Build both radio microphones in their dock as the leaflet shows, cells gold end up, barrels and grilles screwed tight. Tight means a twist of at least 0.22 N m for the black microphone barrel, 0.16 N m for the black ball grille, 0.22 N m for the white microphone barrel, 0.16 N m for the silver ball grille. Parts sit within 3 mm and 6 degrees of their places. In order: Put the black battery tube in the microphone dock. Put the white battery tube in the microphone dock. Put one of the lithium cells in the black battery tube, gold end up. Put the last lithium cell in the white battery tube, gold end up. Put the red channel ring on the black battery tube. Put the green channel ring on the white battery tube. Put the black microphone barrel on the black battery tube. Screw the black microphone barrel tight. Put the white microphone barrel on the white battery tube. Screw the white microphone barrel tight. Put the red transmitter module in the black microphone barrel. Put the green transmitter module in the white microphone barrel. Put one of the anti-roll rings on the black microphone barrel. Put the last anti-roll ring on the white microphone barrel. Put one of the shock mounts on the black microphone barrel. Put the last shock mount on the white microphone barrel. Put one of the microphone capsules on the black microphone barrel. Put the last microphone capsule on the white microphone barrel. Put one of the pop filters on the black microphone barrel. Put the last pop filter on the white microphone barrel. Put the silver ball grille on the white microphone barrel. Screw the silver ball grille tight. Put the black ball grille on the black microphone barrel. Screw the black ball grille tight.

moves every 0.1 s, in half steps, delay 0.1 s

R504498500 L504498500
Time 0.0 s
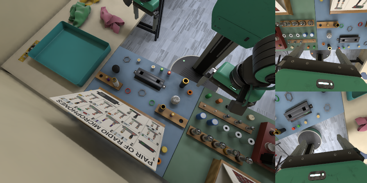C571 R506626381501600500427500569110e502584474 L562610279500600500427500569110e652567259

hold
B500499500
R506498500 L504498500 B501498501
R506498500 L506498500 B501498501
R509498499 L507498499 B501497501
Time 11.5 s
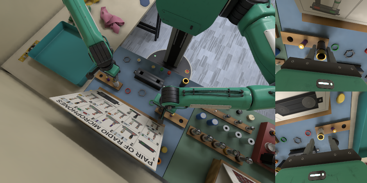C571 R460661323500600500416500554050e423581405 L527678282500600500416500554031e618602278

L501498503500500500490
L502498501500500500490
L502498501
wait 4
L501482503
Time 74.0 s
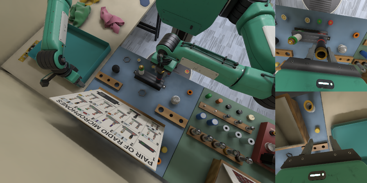C571 R415657313500600500416500554058e421587406 L525657326501600500561500421039e605597279

L502498501500612500500
L502498501500610500500e500504500
L502498501500602500500
L502498501500586500514
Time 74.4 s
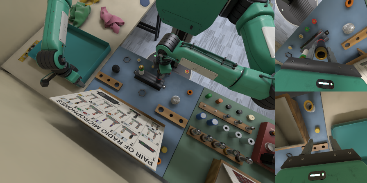C571 R415657313500600500416500554058e421587406 L525657326501600500494500400039e605598279

L502498501500552500500
hold
hold
hold
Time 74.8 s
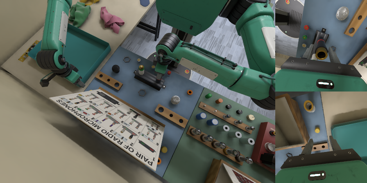C571 R415657313500600500416500554058e421587406 L525657326500600499463500407053e605599279

hold
L501498503500494500500
L501498503500454500500e501498498
L502498501499412502500
L502500501499392502500e502490501
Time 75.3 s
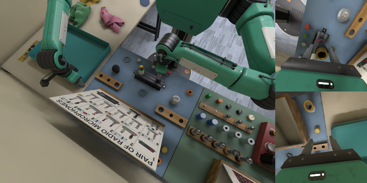C571 R415657313500600500416500554058e421587406 L525657326501600500486500401053e605599279

L504500502499388502500
L502496501499388502500
L502496501501388503500
L502500501502388501500e500496500
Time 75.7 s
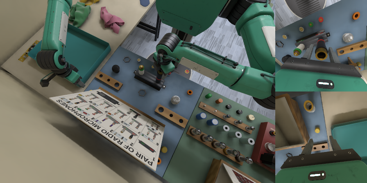C571 R415657313500600500416500554058e421588406 L525657326500600499563499423053e605597279

L502500501500388500500
L501498503500388500500
L503498503500388500500e500496500
L502498501499388502500
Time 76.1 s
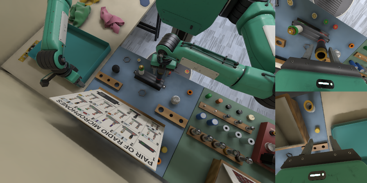C571 R415657313500600500416500554058e421587406 L525657326500600500600500496053e605596279

L502498501499388502500
L502498501500388500500e497492501
L502498501500388500500
L502498501499388502500
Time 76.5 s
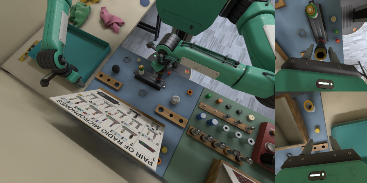C571 R415657313500600500416500554058e421587406 L525657326500600500570500571053e605594280

L504500502499388502500e499492502
L504498502500390500500
L501498503500390500500
L500498500499388502500e500496500
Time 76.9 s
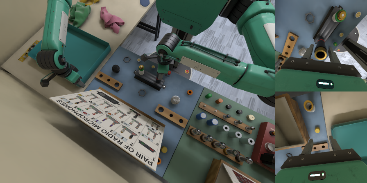C571 R415657313500600500416500554058e421587406 L525657326501600499495501600053e605593280

L502498501499388502500
L502498501501388503500e501488503
L502498501501388503500
L502498501500388500500
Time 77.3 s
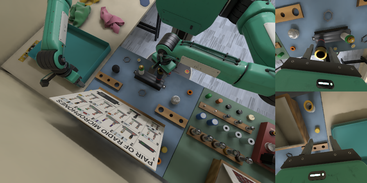C571 R415657313500600500416500554058e421587406 L525657326500600499422500563053e605590280

L504498502500388500500
L502500501499388502500e499488502
L502498501499390502500
L501498503499398502500
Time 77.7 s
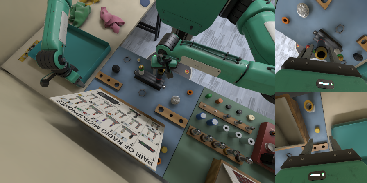C571 R415657313500600500416500554058e421587406 L525657326500600499401500485053e605588281

L502498501499414502500
L502498501500448500500
hold
hold
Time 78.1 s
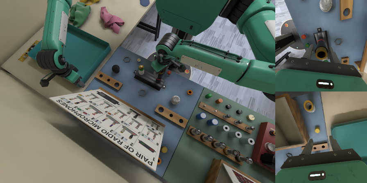C571 R415657313500600500416500554058e421587406 L525657326501600500422500438053e604587281

hold
L504498502499500502460
L504498502499500502460
L502498501500500500460
